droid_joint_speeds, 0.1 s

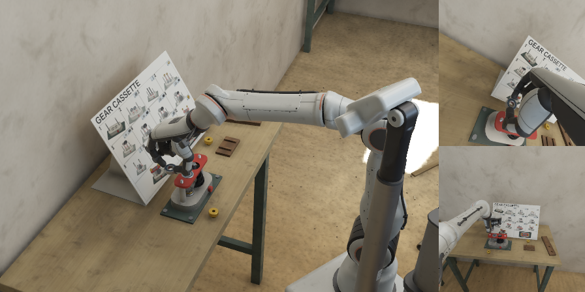R joints -34 -3 104 -23 49 5, 540 316 132, 2 2 -100, 93 37 2, 15, tips 24 41 155, 25 90 157, 9 64 89, -15 61 80, -31 59 72. Torso joints 325. Base. Camera -624 947 1246, 65 -44 -62, -57 -82 -1

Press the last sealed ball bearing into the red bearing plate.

[0.64, -0.31, 0.30, 0.94, -0.03, -1.56, 1.00, 0.000, 0.000, 0.000, 0.000, 0.000, 0.000, 0.000, 0.000, 0.000, 0.000, 0.000, 0.000, 0.000, 0.000, 0.000, 0.000, 0.000, 0.000, 0.00]
